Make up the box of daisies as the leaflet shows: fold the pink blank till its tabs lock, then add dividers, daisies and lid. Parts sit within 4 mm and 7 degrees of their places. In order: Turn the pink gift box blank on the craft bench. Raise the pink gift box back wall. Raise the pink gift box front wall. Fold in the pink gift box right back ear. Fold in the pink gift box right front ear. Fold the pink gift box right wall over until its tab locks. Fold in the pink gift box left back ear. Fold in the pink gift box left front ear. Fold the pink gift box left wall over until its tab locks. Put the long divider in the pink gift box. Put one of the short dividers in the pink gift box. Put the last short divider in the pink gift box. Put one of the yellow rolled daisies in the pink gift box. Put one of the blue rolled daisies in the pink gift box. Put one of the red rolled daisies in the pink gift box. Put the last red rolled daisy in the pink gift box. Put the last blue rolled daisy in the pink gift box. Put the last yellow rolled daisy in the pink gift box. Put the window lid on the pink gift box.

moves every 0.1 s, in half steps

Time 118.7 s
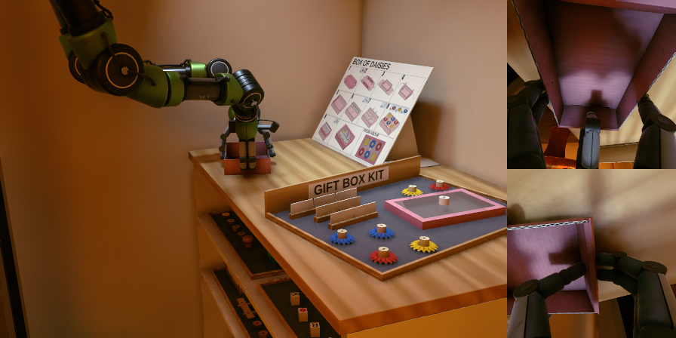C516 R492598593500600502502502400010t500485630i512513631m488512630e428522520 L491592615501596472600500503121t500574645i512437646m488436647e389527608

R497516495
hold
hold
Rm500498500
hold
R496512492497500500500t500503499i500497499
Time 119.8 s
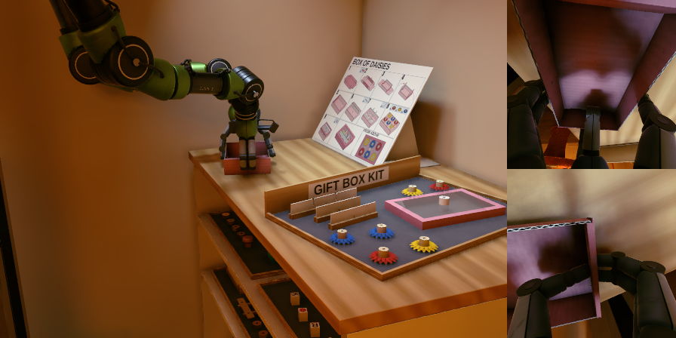C516 R492599592501598482502482402000t500492624i512510628m488510628e431519526 L491592615501596472600500502121t500574645i512437646m488436647e389527608

Rt500508497m500490496
hold
hold
R497500497
R497498497i500489495m500490494
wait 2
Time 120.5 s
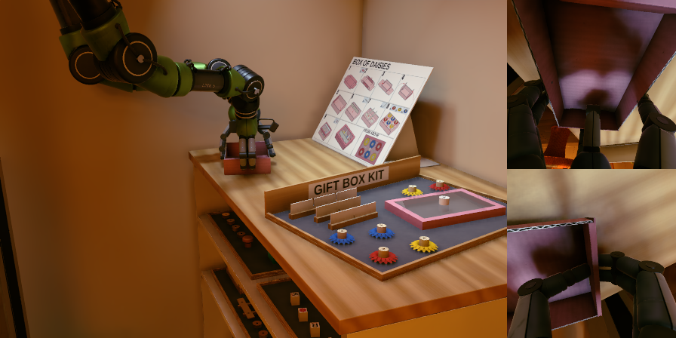C516 R492598592500597477502477403000t500492626i512509630m488510629e432518529 L491592615501596472600500502121t500574645i512437646m488436647e389527608

hold
R498504499 Lt500491503i500510502m500507501
R498508499 L498498499t500497501i500503500m500502500
L500478503t500501500i500499500m500499500
L504456508t500501500i500498500m500498500
Rt500507497i500489493m500489493 L506434515i500497500m500496500
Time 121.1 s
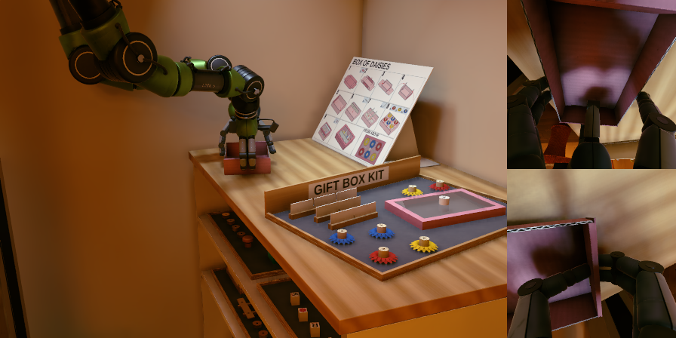C516 R492599592500597477502477403000t500492625i512509629m488510629e433518529 L491589615501596472600500502125t500576644i512434646m488434647e389527608

R501504493500502500500 L507426516501500498500i500496500m500496500
R518502466500508500500 L503432513505500494500t500500501i500493501m500493500
R540502434500516500500 L499440504510500485500i500493501
R561504402500524500500 L496456499515500476500t500499501
R574504384500530500500 L497466495519500469500m500499500
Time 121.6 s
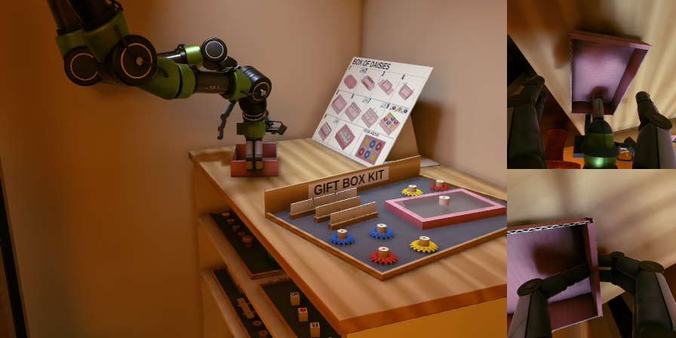C516 R498599583498598478494478403000t500492626i512509629m488509629e433519525 L491577617509597477600491502126t500576645i512425647m488426647e386528607

R580504374500534500500 L495476493520500464500
R582504371498534499500 L495480496521500463500
R580504377497532500500 L495486496521500463500
R573504389497530500500 L494492498520500464500
R551504420 L496496499515500473500
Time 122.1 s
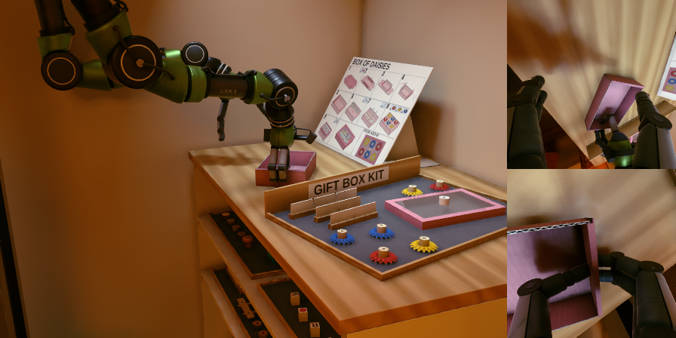C516 R514599561493597479473478406000t500492626i512509629m488509629e438519518 L491574617532594491595467499126t500575646i512426647m488426647e373529603

R530504452500512500500
Rt500507498 L498498499
hold
hold
hold
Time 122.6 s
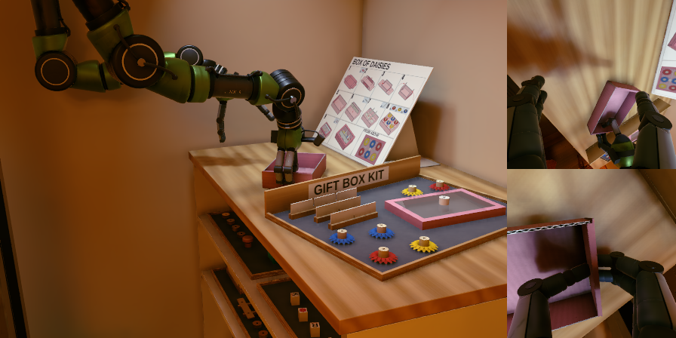C516 R517599557493598479470478407000t500492626i512509629m488509629e440518516 L491574617537593493593463498126t500575646i512426647m488426647e370530603

Rt500506498i500491495m500490494
Rt500502499i500496498m500496498
R498504496t500499500i500501500m500501500
Rt500498500i500502500m500502500
Rt500497500i500503500m500503500
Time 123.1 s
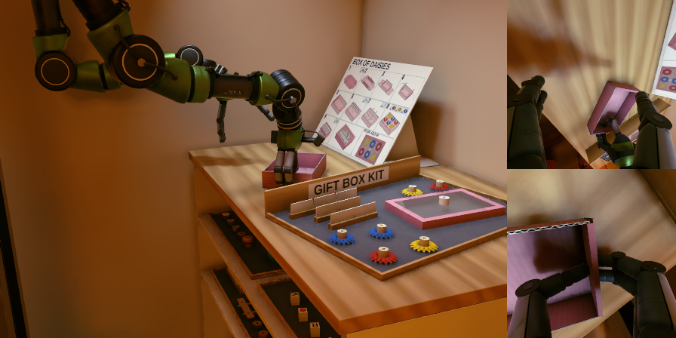C516 R517599557493597479470478407005t500490626i512511629m488511629e440518516 L491574617537593493593463498126t500575646i512426647m488426647e370530603

R498502496t500496500i500504500m500504500
Rt500489502i500511501m500511501
Rt500489503m500509501
hold
Rm500503501
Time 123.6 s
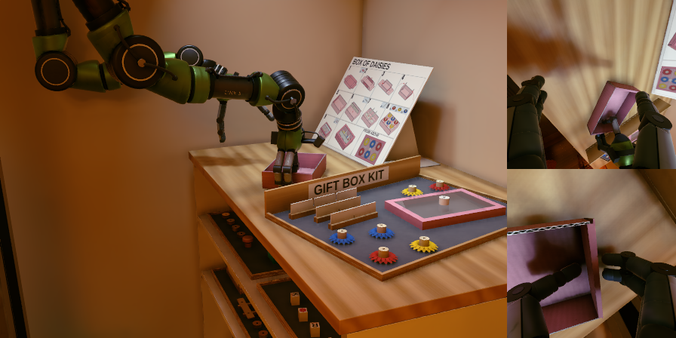C516 R517599557493597479470478407027t500478629i512522630m488521630e440519516 L491574617537593493593463498126t500575646i512426647m488426647e370530603

R498496499
R500478500
R498456499
R498434499t500499500
R497424497
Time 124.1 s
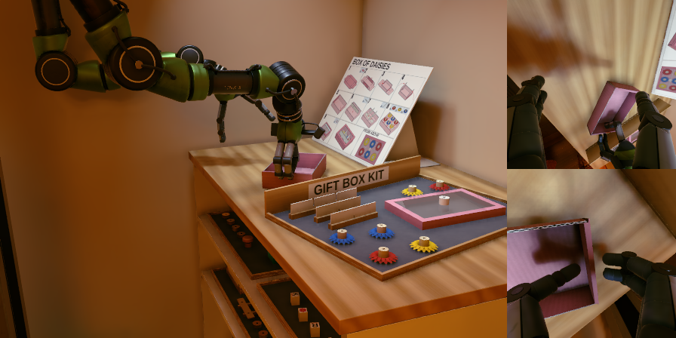C516 R517593557493598479470478407029t500477629i512522630m488522631e439519515 L491574617537593493593463498126t500575646i512426647m488426647e370530603

R492414488
R485406474
R471412447
R456426419
R443442397
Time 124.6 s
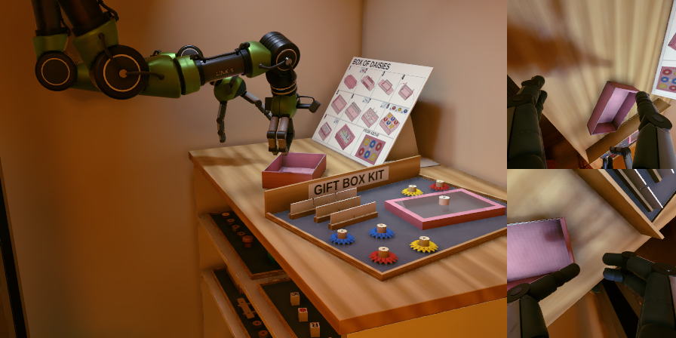C516 R513576548493598479470478407029t500476629i512522630m488522631e432523511 L491574617537593493593463498126t500575646i512426647m488426647e370530603

R436450386
R433456381
R433458381
R433458381
R433458381
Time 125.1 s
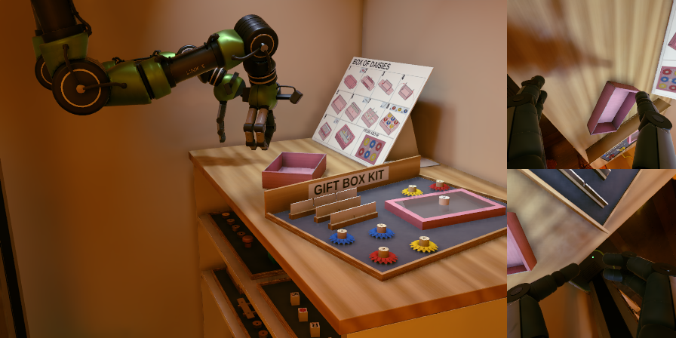C516 R500567525493598480470478407029t500476629i512522630m488522631e418528501 L491574617537593493593463498126t500575646i512426647m488426647e370530603

R434458379
R434460382
R450470411
R468482447
R485492477
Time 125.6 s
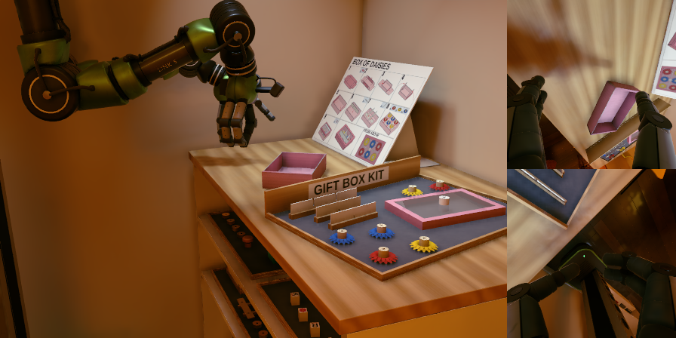C516 R491561507493598479470478407029t500476629i512522630m488522631e407529497 L491574617537593493593463498126t500575646i512426647m488426647e370530603

hold
hold
hold
hold
Rt500496505i500504505m500504504
Rt500481514i500518513m500518513
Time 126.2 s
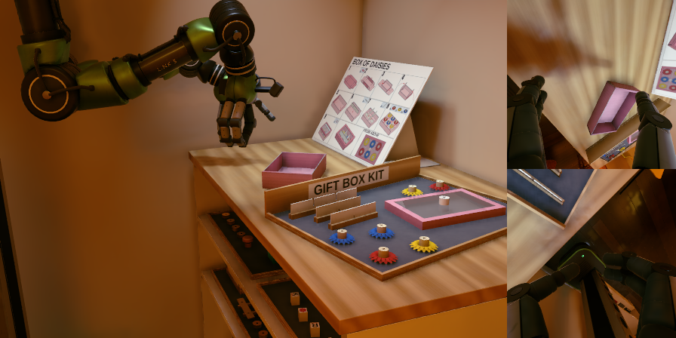C516 R491561506493597479470478407031t500475630i512523631m488523632e407529497 L491574617537593493593463498126t500575646i512426647m488426647e370530603

Rt500463517i500537517m500537517
Rt500458511i500540511m500540511
Ri500533503m500533503
hold
Rt500493499i500508499m500508499
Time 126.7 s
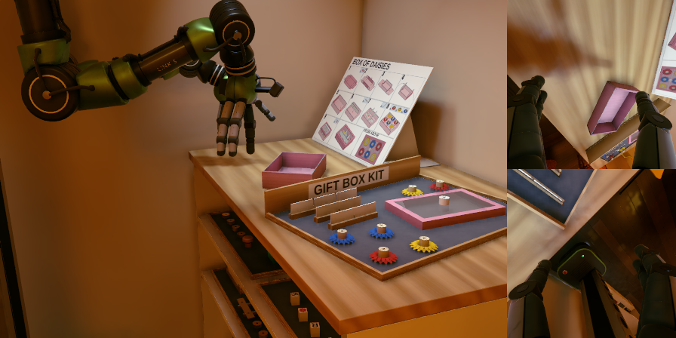C516 R491561507493597479470478407126t500429646i512572647m488572647e407529497 L491574617537593493593463498126t500575646i512426647m488426647e370530603

Rt500496499
hold
B500497505
B500490515
B501481528
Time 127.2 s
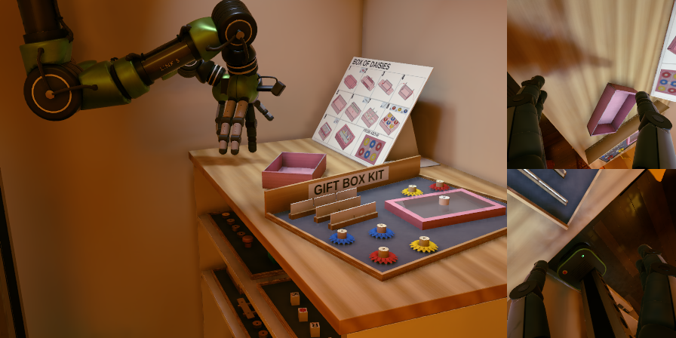C516 R492561508493597478473477406126t500425645i512574647m488574647e409529496 L490574619537593494593463501126t500575646i512426647m488426647e369530601

B501472540
B501465552
B502458561
B503454568
B504450573
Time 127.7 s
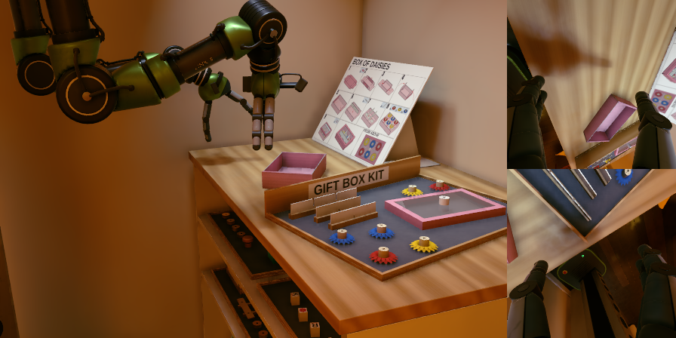C516 R505561517498597478494478403126t500425645i512574647m488574647e425529488 L479574624537593502591463521126t500575646i512426647m488426647e365530583

B504449577
B504448578
B504449576
B504451572
B503456566
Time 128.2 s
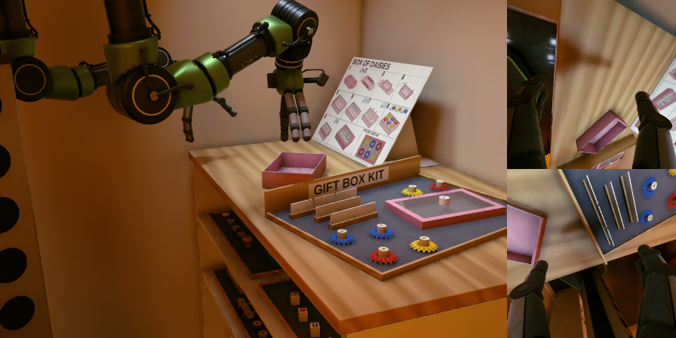C516 R519561532504597478521478405126t500425645i512574647m488574647e450529483 L465574628535593513581463545126t500575646i512426647m488426647e366530557

B502462558
B501468548
B501475537
B500484525
B500493512
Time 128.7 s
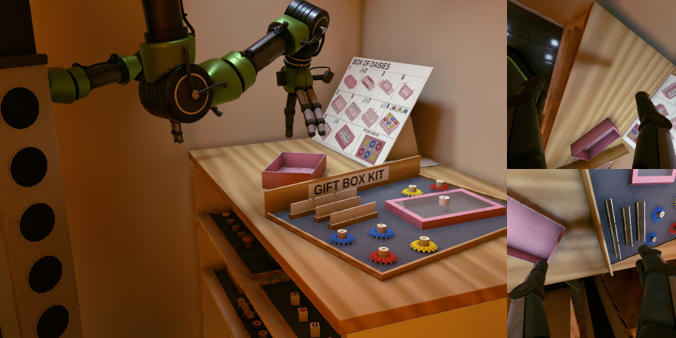C516 R524561542507597479534478409126t500425645i512574647m488574647e464529483 L456574629533593518574463556126t500575646i512426647m488426647e369530543

hold
hold
hold
hold
hold
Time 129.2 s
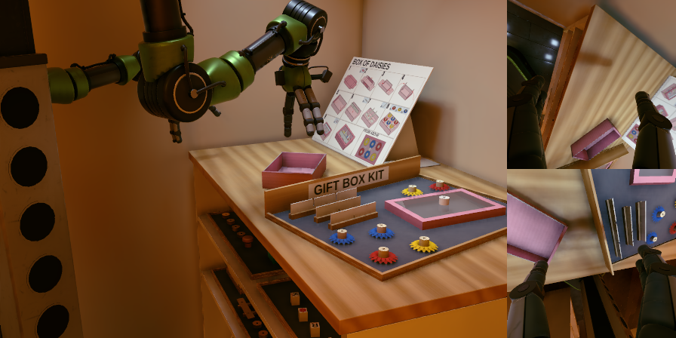C516 R524561542507597479534478409126t500425645i512574647m488574647e464529483 L456574629533593517574463556126t500575646i512426647m488426647e369530542

R500482497505482494500t500507500i500493500m500493500
R495464496512462486500t500512500i500488500m500488500
R495460493518442476500t500512500i500489500
R496468486521430468500t500511499i500490499m500490499
R498490480518422466500t500511499i500490499m500490499
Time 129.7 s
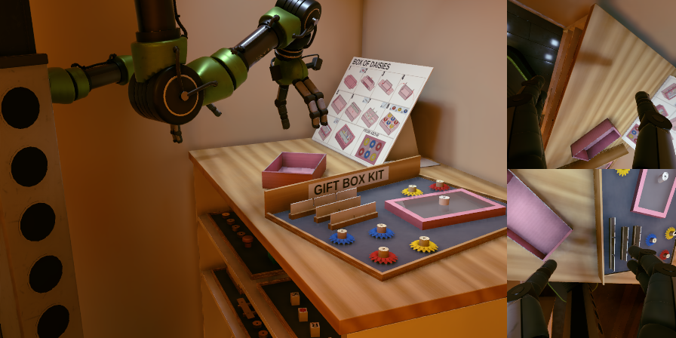C516 R524556541524597493558480421101t500441645i512559647m488559647e461530479 L456574629533593517574463556126t500575646i512426647m488426647e370530542

R502508476512416463500t500511500i500489500m500489500
R503524474505414463500t500513500i500488500m500488500
R505532475501414462500t500513500i500488500m500488500
R504534477497414461500t500512500i500488500m500488500
R505534475491416458500t500512500i500488500m500488500
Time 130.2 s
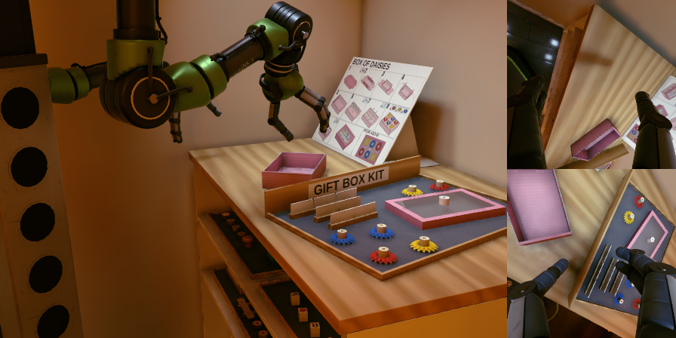C516 R526561537545587517585463463065t500459645i512541647m488541647e450529471 L456574629533593518574463556126t500575646i512426647m488426647e370530543

R503534474486416457500t500512500i500488500m500488500
R505534473482416456500t500512500i500488500m500488500
R506532471477418459500t500512500i500488500m500488500
R509532471472418461500t500512500i500488500m500488500
R509530471466418466500t500511500i500488500m500488500
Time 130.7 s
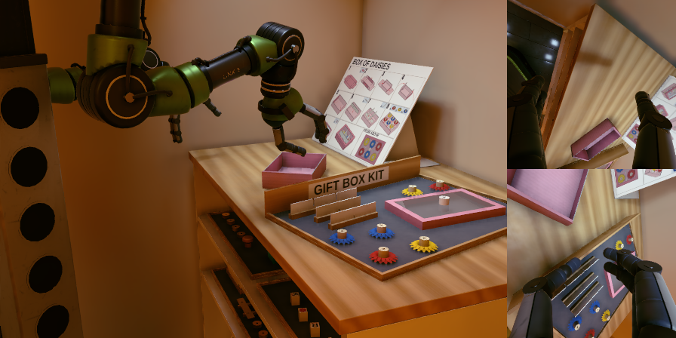C516 R528567532554577535577438517029t500478646i512524647m488524647e443528466 L456574629533593518574463556126t500575646i512426647m488426647e370530543

R510528469460420469500t500503499i500497499m500497499
R510526469455420473500t500511496i500491497m500491497
R513524469453420479500t500502500i500498500m500498500
R513522469450420484500t500510497i500492498m500492498
R514520468448422490500t500515494i500487496m500487496
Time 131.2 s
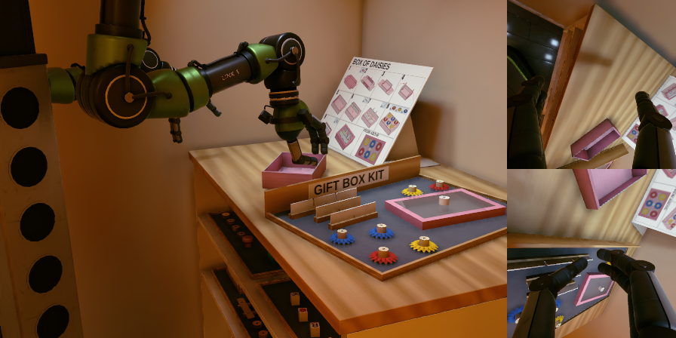C516 R530572527546580540541441570009t500488643i512514645m488514645e442528466 L456574629533593518574463556126t500575646i512426647m488426647e370530543

R515516466447422497500t500499501i500500501m500500501
R515512466449422502500t500492504
R517508464451420506500t500489505
R515508466453418510500
R514514470455418517500
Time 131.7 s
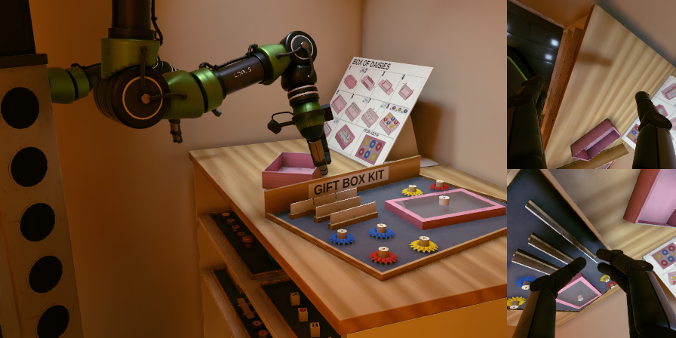C516 R533575520524592530495470595015t500484646i512516646m488516646e448529470 L456574629533593518574463556126t500575646i512426647m488426647e370530543

R514520478459420523500
R510528485463420529500
R508530494469422531500
R503530497477440525500
R500528497486462517500
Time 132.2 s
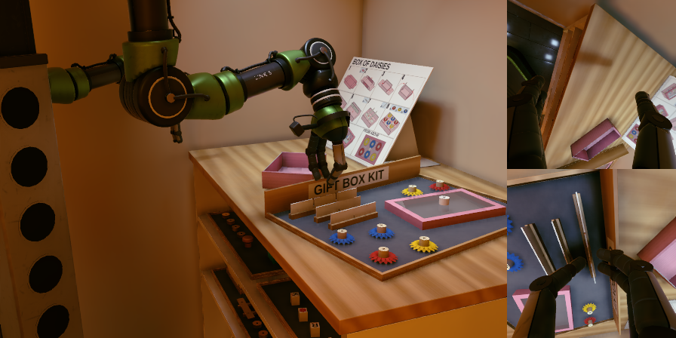C516 R535581518496599514452486587015t500483646i512516646m488516646e457530477 L456574629533593518574463556126t500575646i512426647m488426647e370530543

R498518499494480508500
hold
hold
hold
R498500499
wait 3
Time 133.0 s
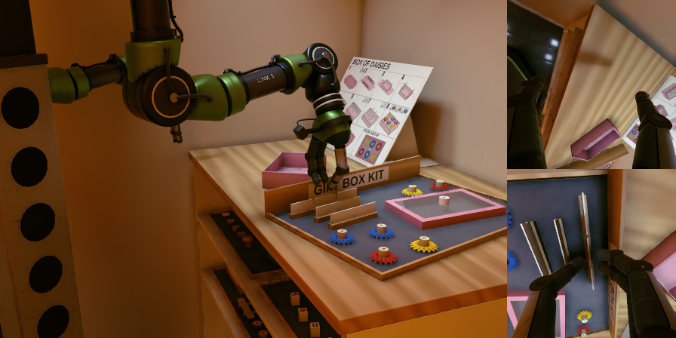C516 R535583518493599512447486584015t500483646i512516646m488516646e458530477 L456574629533593518574463556126t500575646i512426647m488426647e370530543

hold
R497500500
hold
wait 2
R497514500
R496528499
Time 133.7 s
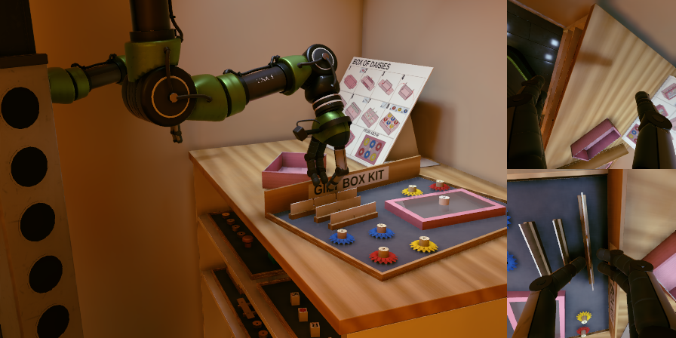C516 R534584518493599512447486584015t500483646i512516646m488516646e458530477 L456574629533593518574463556126t500575646i512426647m488426647e370530543

R496538499
R498538499
R498532499
R498524499
R498514499
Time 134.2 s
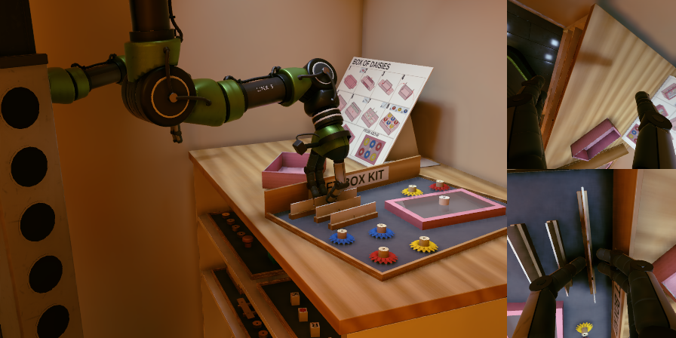C516 R534591518493599512447486584015t500483646i512516646m488516646e458530477 L456574629533593518574463556126t500575646i512426647m488426647e370530543

hold
hold
hold
Rt500505500i500496500m500496500
Ri500495500m500495500
Rt500505500
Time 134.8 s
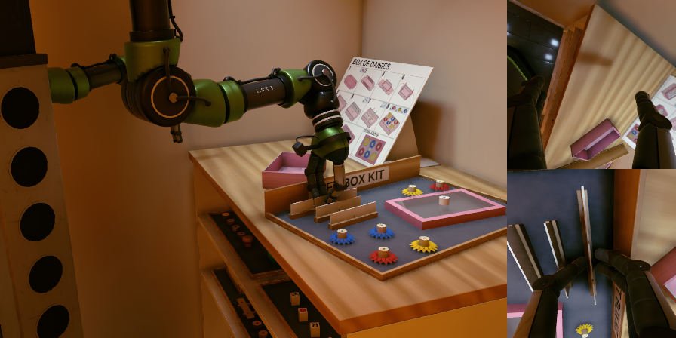C516 R534591518493599512447486584007t500488646i512512647m488512647e458530477 L456574629533593518574463556126t500575646i512426647m488426647e370530543

Rt500505500i500495500m500495500
Rt500505500i500495500m500495500
Rt500505500i500495500m500495500
Rt500501500i500495500m500495500
Rt500503498i500498499m500498499
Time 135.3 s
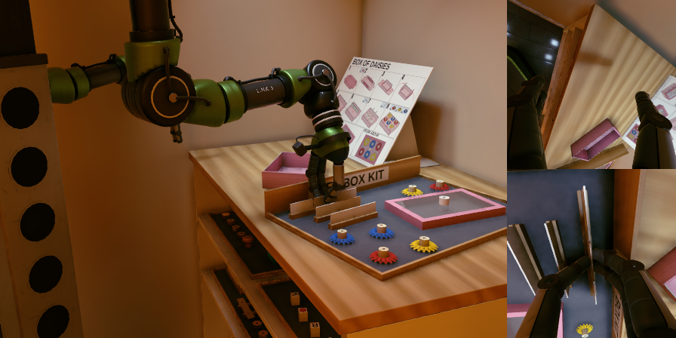C516 R534591518493599512447486584000t500491646i512507647m488507647e458530477 L456574629533593518574463556126t500575646i512426647m488426647e370530543

Rt500507496i500496497m500496497
Rt500511495i500494497m500494497
R498494499i500494497m500494497
R498474499
R499448502
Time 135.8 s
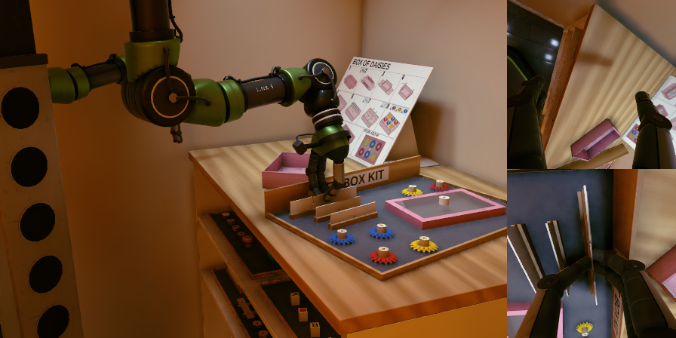C516 R534590518493599512447486584000t500493645i512508646m488508646e458530477 L456574629533593518574463556126t500575646i512426647m488426647e370530543

R497418510500494500500
R494398526500488500500
R488400563498480499500
R483414601498474499500
R476440634498470499500
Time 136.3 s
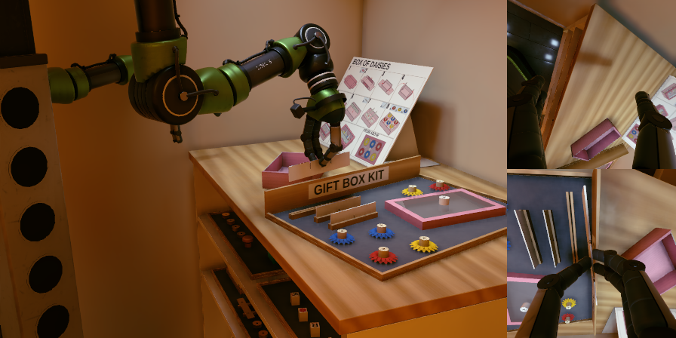C516 R533572528493599510439488578000t500493645i512508646m488508646e461530479 L456574629533593518574463556126t500575646i512426647m488426647e370530543

R474462653500468500500
R471480661500466500500
R472490664500466500500
R472498664498468499500
R471506661498468499500
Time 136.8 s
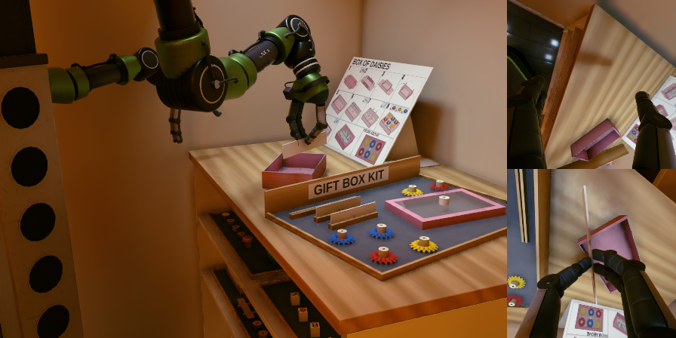C516 R527569560491599507423489562000t500493645i512508646m488508646e470527494 L456574629533593518574463556126t500575646i512426647m488426647e370530542

R473530647501468498500
R477552627501468498500
R482558584501476498500
R491548545
R496528515
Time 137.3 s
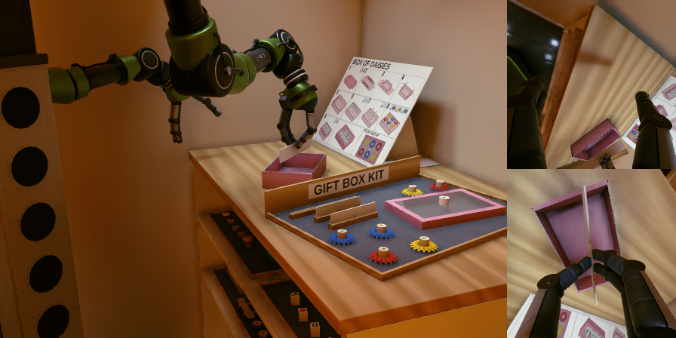C516 R523578580491600504413490549000t500493645i512508646m488508646e474523508 L456574629533593517574463556126t500575646i512426647m488426647e369530542

hold
hold
R500502497
hold
hold
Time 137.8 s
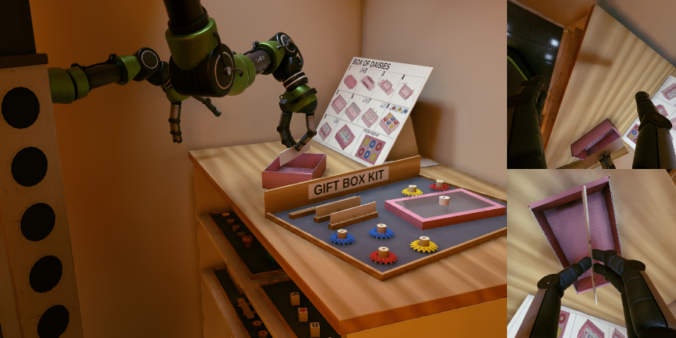C516 R523579580491599505413490548000t500493645i512508646m488508646e474523508 L456574629533593518574463556126t500575646i512426647m488426647e369530542

R500506497503500505500
R500514497505498509500
R500524497
R500532497503496505500
R501536498502486501500
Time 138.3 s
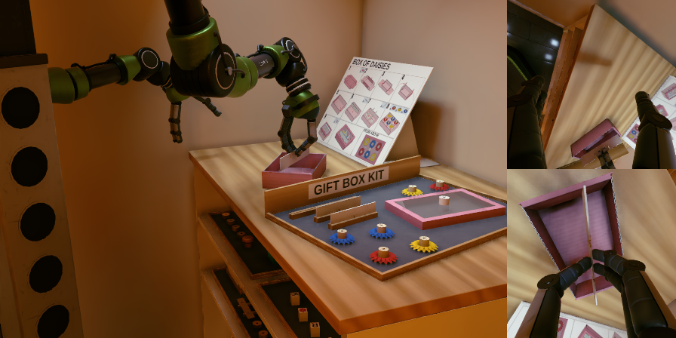C516 R523583580487599507413485547000t500493645i512508646m488508646e475523508 L456574629533593518574463556126t500575646i512426647m488426647e369530542

R501540498502474501500
R500542500500468500500t500508497i500493497m500493497
R498542499500468500500
R498536499501476498500
R498530499
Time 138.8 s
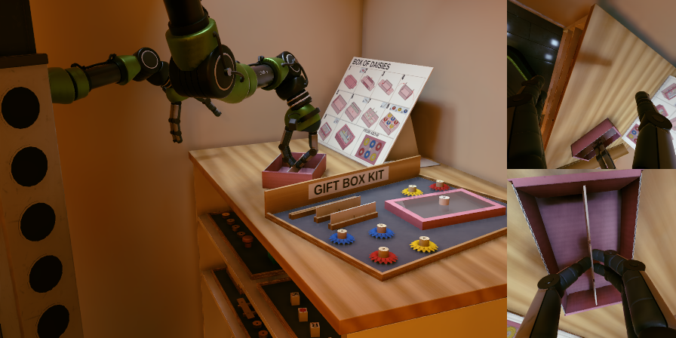C516 R524591580485599504406485530000t500493645i512508646m488508646e474524507 L456574629533593518574463556126t500575646i512426647m488426647e369530542

R498518499
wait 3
Rt500506497i500495498m500495498
Rt500502499i500498499m500498499
Rt500499500i500501500m500501500
Rt500498500i500502500m500502500
Rt500497500i500503500m500503500
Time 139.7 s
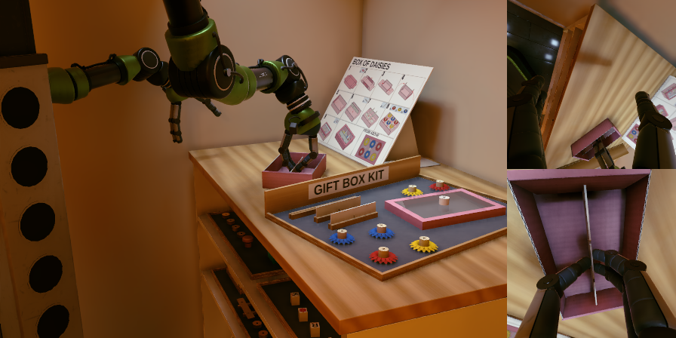C516 R524593580486599505405485528000t500492645i512509646m488509646e474524507 L456574629533593518574463556126t500575646i512426647m488426647e369530542

Rt500496500i500504500m500504500
Rt500493500i500506500m500506500
Ri500504500m500504500
hold
hold
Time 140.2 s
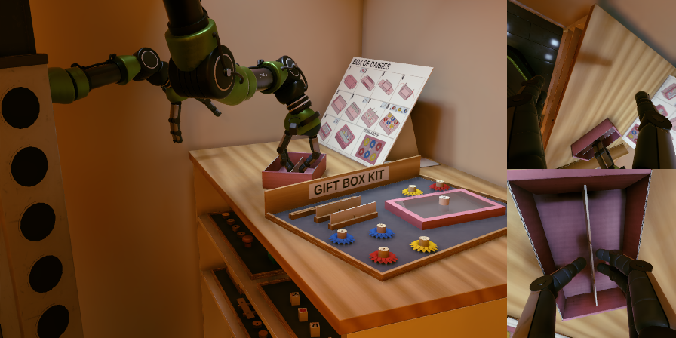C516 R523593580486599504405485528014t500484645i512515646m488515646e474524507 L456574629533593518574463556126t500575646i512426647m488426647e369530542

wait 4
R498494499
R500466497
R500438497500504500500
R500424494504526498500
R499426492508550496500
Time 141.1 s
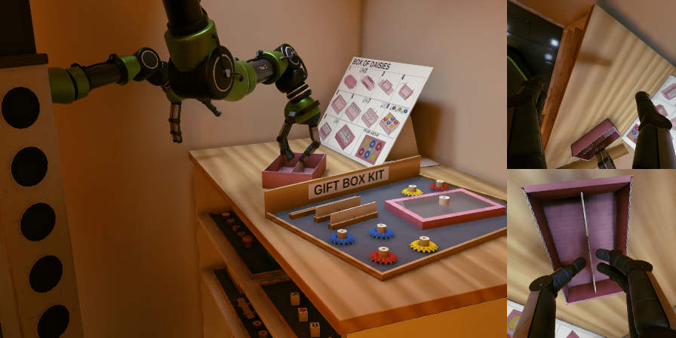C516 R524584580487599507407485534014t500484645i512515646m488515646e474524506 L456574629533593518574463556126t500575646i512426647m488426647e369530542

R502438478515568494500
R506450465522578492500
R510462451525584492500
R512472442528586495500
R516480438528586498500
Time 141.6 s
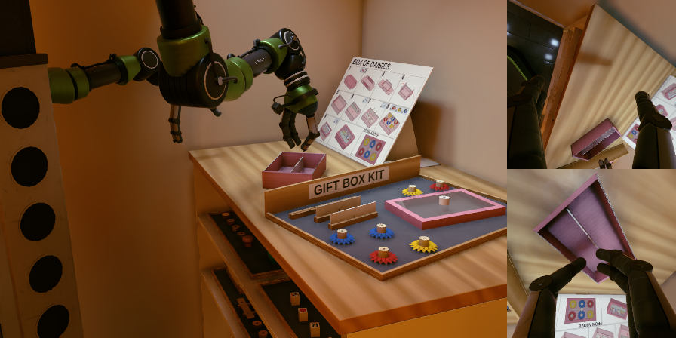C516 R526576573500596526437480575014t500484645i512515646m488515646e471527499 L456574629533593517574463556126t500575646i512426647m488426647e369530542

R516488435531584500500
R516492435533582501500
R516494435534582503500
R516496435536582504500
R514496433538582508500
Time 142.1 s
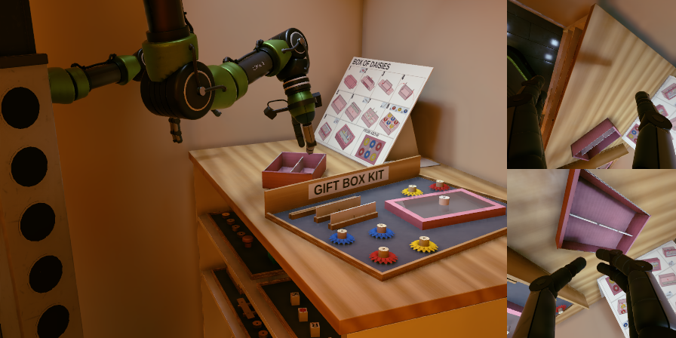C516 R530574561518588543486459590014t500484645i512515646m488515646e465529486 L456574629533593517574463556126t500575646i512426647m488426647e369530542

R514498433537582512500
R514498433537582515500
R517498433534582518500
R517500433534582521500
R517500433532580524500
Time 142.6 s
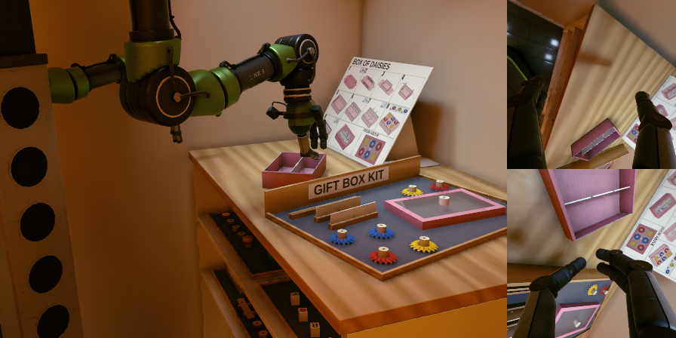C516 R533574548535580549539441571014t500484645i512515646m488515646e458530477 L456574629533593518574463556126t500575646i512426647m488426647e370530542

R517498433531580526500
R516500435528580529500
R516498435527580530500
R516500435525582532500
R517500436525582532500
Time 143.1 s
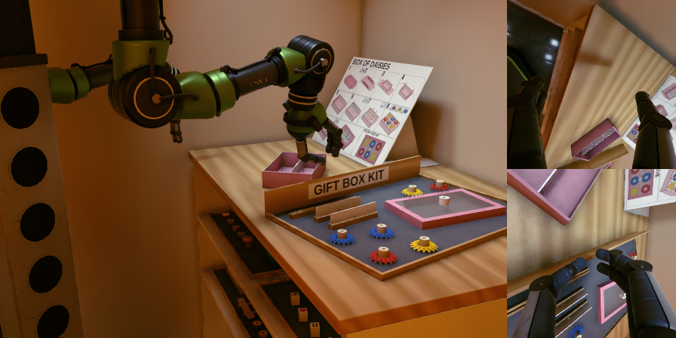C516 R537574535544580542578443526014t500484645i512515646m488515646e453529474 L456574629533593518574463556126t500575646i512426647m488426647e370530543

R519498437523582532500
R519498437521582534500
R517500436519582534500
R516500438516582534500
R517502439513582534500
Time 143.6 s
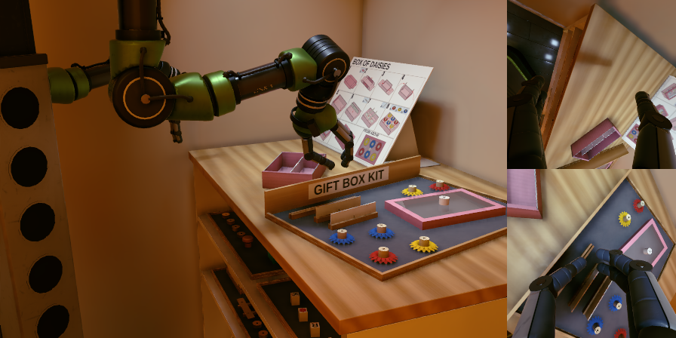C516 R541574523544585527588463471014t500484645i512515646m488515646e451529475 L456574629533593518574463556126t500575646i512426647m488426647e370530543

R519504440510582535500
R518510445505580538500
R517516452499578541500
R514528465497578541500
R508538478493576539500
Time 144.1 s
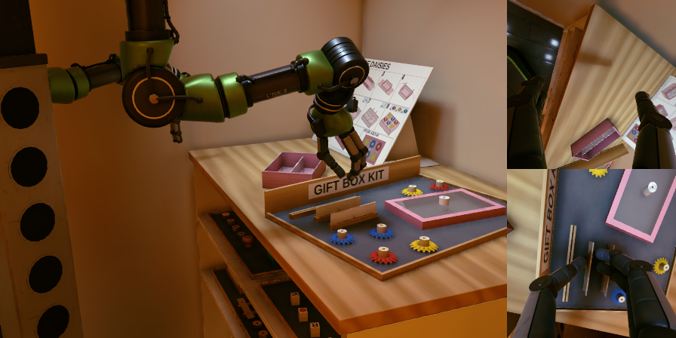C516 R545578513529595507567485427014t500484645i512515646m488515646e455530477 L456574629533593518574463556126t500575646i512426647m488426647e370530543

R505540488494558529500
R500534494496536517500
hold
hold
hold
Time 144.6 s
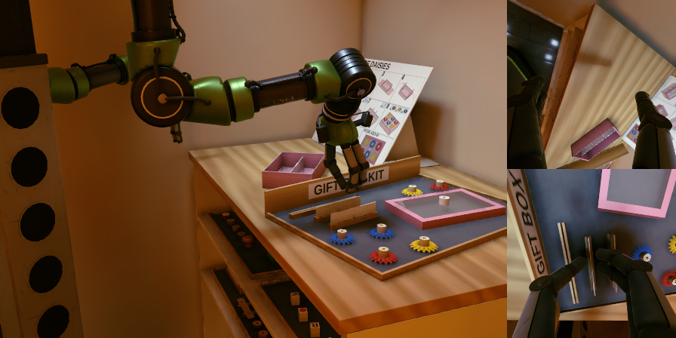C516 R545583512520598500551489415014t500484645i512515646m488515646e459530478 L456574629533593518574463556126t500575646i512426647m488426647e370530543

hold
R498516499t500499500i500501500m500501500
R498532499503502500500
R498542499
R498540499
R498532499
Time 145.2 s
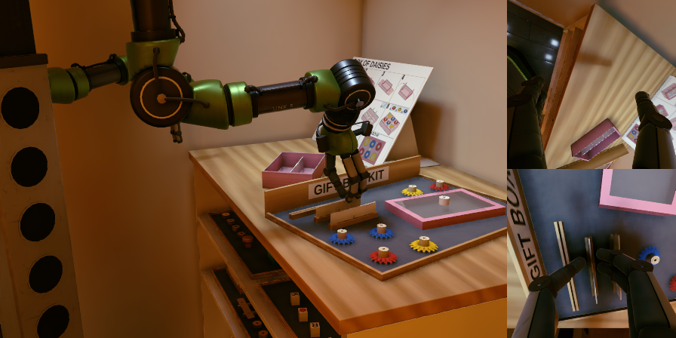C516 R545589512520598500551490414016t500483645i512516646m488515646e458530478 L456574629533593518574463556126t500575646i512426647m488426647e370530543

R498524499
hold
R498506499
hold
hold
